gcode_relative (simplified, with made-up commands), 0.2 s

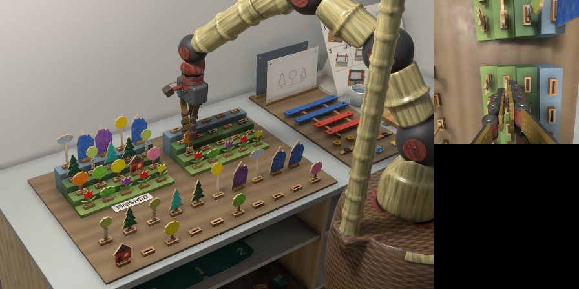R 559 424 119, 0 1 -100, 95 32 0, 3. Base. Camera -1031 849 1155, 80 -26 -55, -28 -96 4

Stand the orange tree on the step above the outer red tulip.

G91 G1 X0.0 Y0.5 Z-6.2 A0.0 B0.0 C0.0 S0.0
